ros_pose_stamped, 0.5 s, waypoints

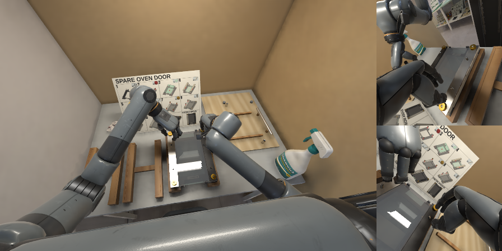R 464 -142 95, 0 0 -100, 100 9 0, 27, tips 17 25 123, 25 68 125, 6 68 124, -13 40 67. L 469 24 95, 1 0 -100, 51 86 0, 26, tips 17 -25 124, 25 -68 125, 6 -68 125, -13 -40 67. Base. Camera 122 -10 659, 57 -8 -82, -14 -99 0
right_pose: {position: {x: 0.4640, y: -0.1417, z: 0.0952}, orientation: {x: -0.675, y: -0.738, z: 0.000, w: 0.001}}
right_gripper: {position: 0.0265}
right_thumb: {thumb_x: 0.0167, thumb_y: 0.0252, thumb_z: 0.1233}
right_index: {index_x: 0.0255, index_y: 0.0683, index_z: 0.1246}
right_middle: {middle_x: 0.0056, middle_y: 0.0681, middle_z: 0.1243}
right_ring: {ring_x: -0.0131, ring_y: 0.0403, ring_z: 0.0667}
left_pose: {position: {x: 0.4687, y: 0.0242, z: 0.0953}, orientation: {x: 0.263, y: 0.965, z: 0.001, w: 0.005}}
left_gripper: {position: 0.0261}
left_thumb: {thumb_x: 0.0167, thumb_y: -0.0255, thumb_z: 0.1236}
left_index: {index_x: 0.0254, index_y: -0.0681, index_z: 0.1246}
left_middle: {middle_x: 0.0056, middle_y: -0.0681, middle_z: 0.1247}
left_ring: {ring_x: -0.0131, ring_y: -0.0401, ring_z: 0.0667}
base: {forward: 0.0000, left: 0.0000, turn_left: 0.000}

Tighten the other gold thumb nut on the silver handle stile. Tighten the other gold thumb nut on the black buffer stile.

right_pose: {position: {x: 0.4857, y: -0.1427, z: 0.1061}, orientation: {x: -0.317, y: -0.949, z: 0.000, w: 0.000}}
right_thumb: {thumb_x: 0.0170, thumb_y: 0.0249, thumb_z: 0.1232}
right_index: {index_x: 0.0255, index_y: 0.0691, index_z: 0.1246}
right_middle: {middle_x: 0.0056, middle_y: 0.0682, middle_z: 0.1244}
right_ring: {ring_x: -0.0132, ring_y: 0.0404, ring_z: 0.0665}
left_pose: {position: {x: 0.4858, y: 0.0229, z: 0.1065}, orientation: {x: -0.153, y: 0.988, z: 0.000, w: 0.003}}
left_gripper: {position: 0.0267}
left_thumb: {thumb_x: 0.0168, thumb_y: -0.0255, thumb_z: 0.1236}
left_index: {index_x: 0.0251, index_y: -0.0683, index_z: 0.1246}
left_middle: {middle_x: 0.0056, middle_y: -0.0683, middle_z: 0.1250}
left_ring: {ring_x: -0.0133, ring_y: -0.0400, ring_z: 0.0664}
